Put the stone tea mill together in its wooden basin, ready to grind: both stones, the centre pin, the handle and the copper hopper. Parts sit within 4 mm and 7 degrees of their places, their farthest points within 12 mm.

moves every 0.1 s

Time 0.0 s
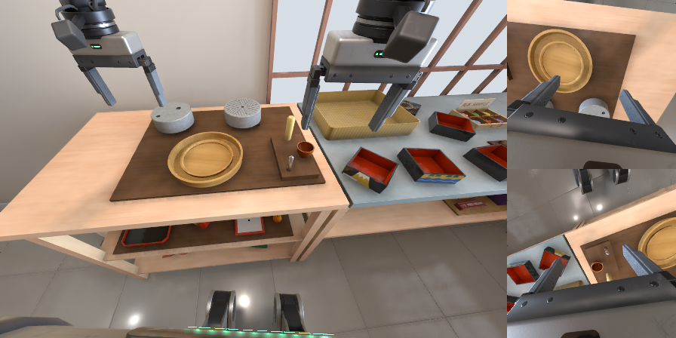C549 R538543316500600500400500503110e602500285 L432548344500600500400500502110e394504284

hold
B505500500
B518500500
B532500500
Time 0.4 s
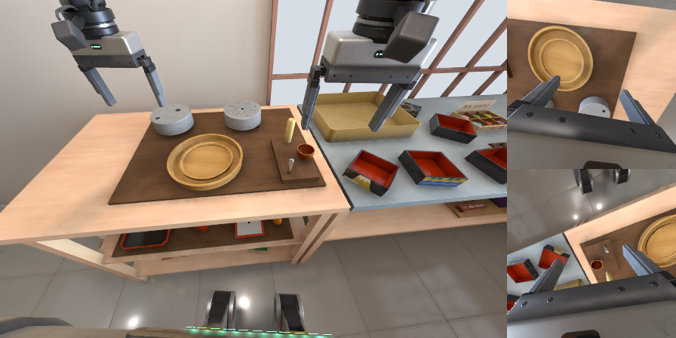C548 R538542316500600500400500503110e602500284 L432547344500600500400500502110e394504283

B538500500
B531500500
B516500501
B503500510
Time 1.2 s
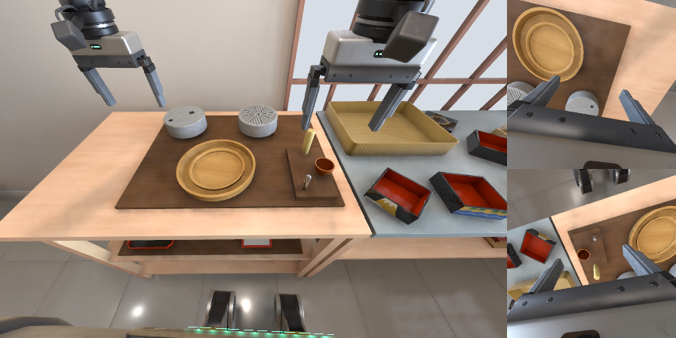C549 R538543316500600500400500503110e602500285 L432548344500600500400500502110e394504284

hold
L502500501
hold
L500500500
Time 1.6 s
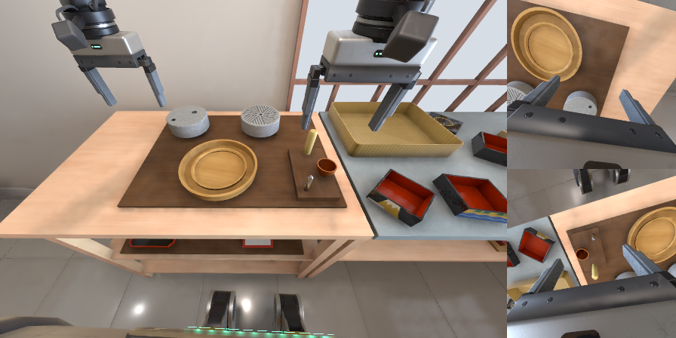C549 R538543316500600500400500503110e602500285 L432548344500600500400500502110e394504284

hold
hold
hold
R500500508502508500460 L505500506502492500460
R499500518505518500460 L510500512505482499460
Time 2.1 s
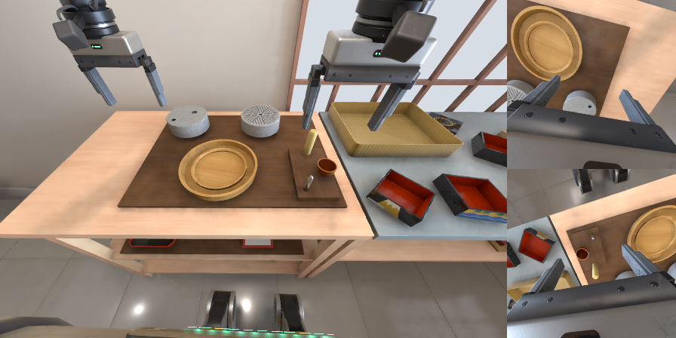C549 R538543317500600501400500507092e602500285 L432548345500600501400500498108e394504284

R498501529508530502460 L516501520508471497460
R498501537510538503460 L520501526510463495460
R498502541511542505460e491494504 L523501529510459494460
R498502542512542506470 L523502529510458492462
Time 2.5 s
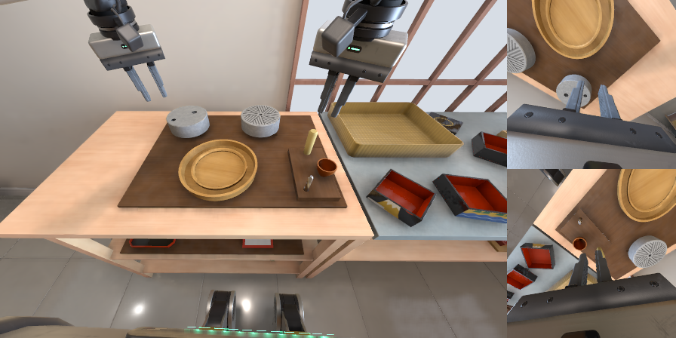C549 R536543331500599514417492555012e598498287 L440548355502599515413509451028e399503288

R498502541512542508500 L523502528511458490500e514495509
R498504541512542510500 L523502528511458488500
R499505541512542512500 L523502529510459486500
R498505541513541514500 L523504529509460485500
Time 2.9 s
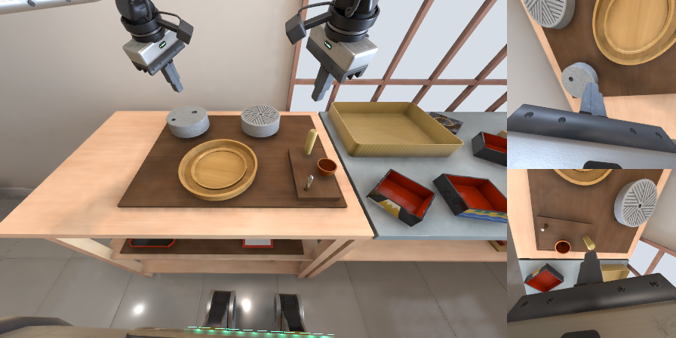C549 R536544347500596529459474587000e594498290 L449548366503595530453528416000e405502293

R498506542513540515500 L523504528510460483500
R498506541512539517500 L523504528510461482500
R498507541512539519500e489505509 L523504528509462480500
R498508541512538521500 L523504528509463478500
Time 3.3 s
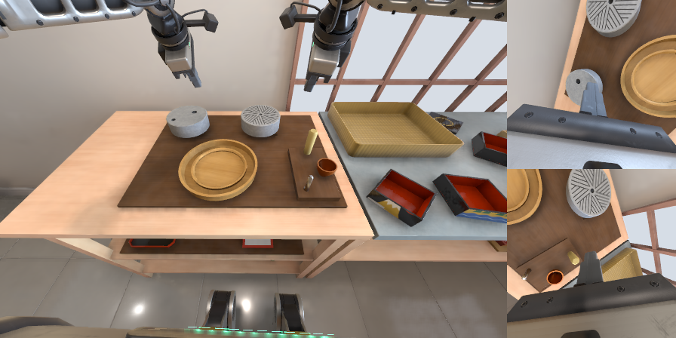C549 R535547367501588547529455584000e589500294 L460551380505588547522545413000e412503298

R497509541513537522500 L523505528509463476500
R498509541513536523500 L523506528509464475500e519506510
R498510541513535525500 L523506528509466474500e521506510
R498510541512534527500 L523506528508467472500e522508510
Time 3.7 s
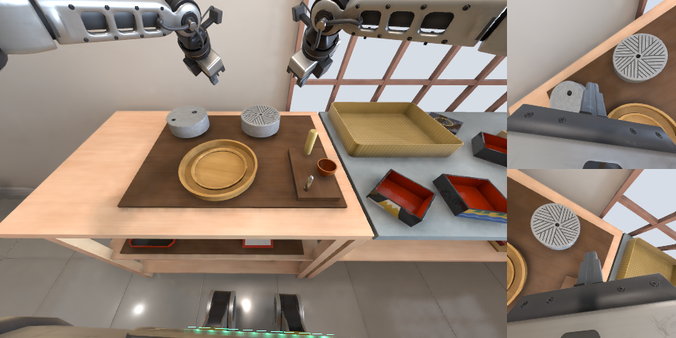C549 R534551384501579562580462547000e583505299 L469553392507579561575536445000e421505302

R498511541512532529500 L523507528508468470500
R497511539513530528500 L522507527508470471500
R498510530510523523500 L517506521506477476500
R498506520507515516500 L511503513504485483500
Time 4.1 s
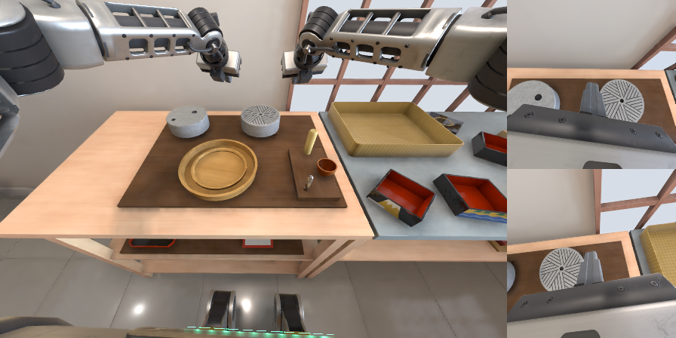C549 R533555398501569572599491507000e577514303 L478556402508569572598508482000e430511307

R499503509504508508500 L505501506502492491500
R499501502 L502500502
R500500500
hold
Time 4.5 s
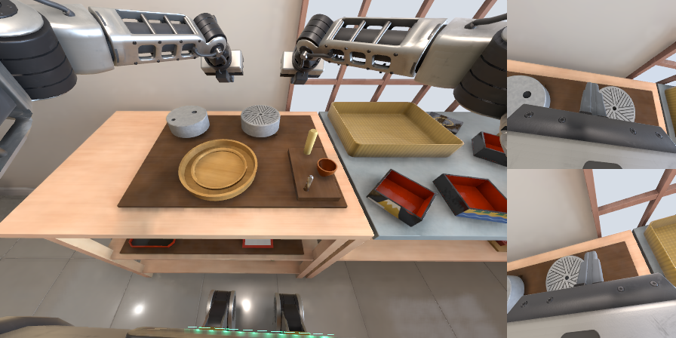C549 R532556402502566575600501497000e575515304 L480556405508566574600496492000e432512307

R500501500
R500505500e500503500 L500504500e499504500
R500512500e500510500 L500512500e500511500
R500520500e500518500 L500521500e500518500
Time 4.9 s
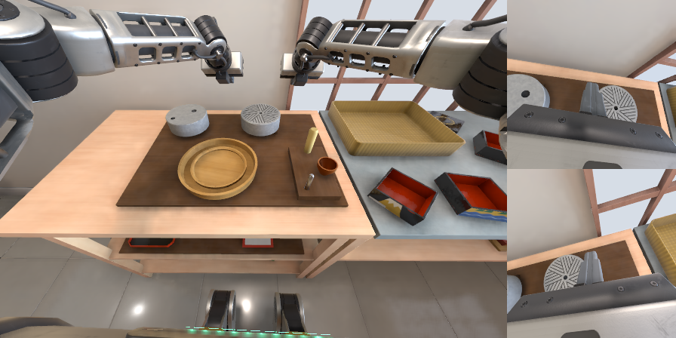C549 R532557402501566575600501497000e575514304 L480557405508566574600497492000e431511307

R500525500e500522500 L500526500e500522500
R500524500e500522500 L500524500e499523500
R500521500e500521500 L500521500e500521500
R500519500e500520500 L500519500e500520500
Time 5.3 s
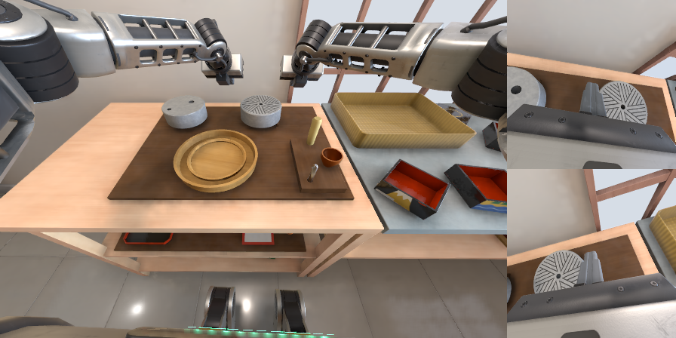C549 R532558402501566575600501497000e575515304 L480558405508566574600497492000e431512307

R500519500e500520500 L500519500e500519500
R500519500e500519500 L500519500e500519500
R501518500e500518500 L500518500e500518500
R500513500e500516499 L500514500e500517499
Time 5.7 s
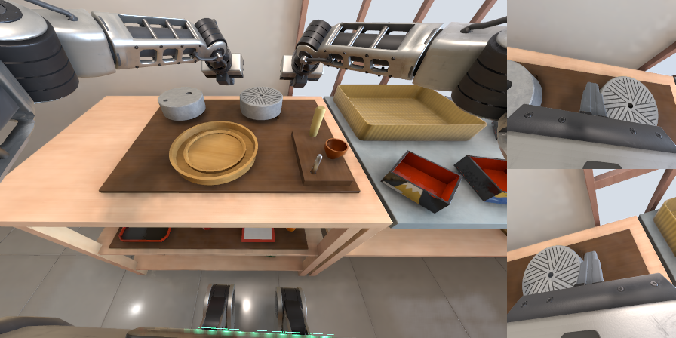C549 R532558402501566575600501497000e575515304 L480558405508566574600497492000e431512307

R500506500e500510499 L500507500e500510499
hold
hold
hold
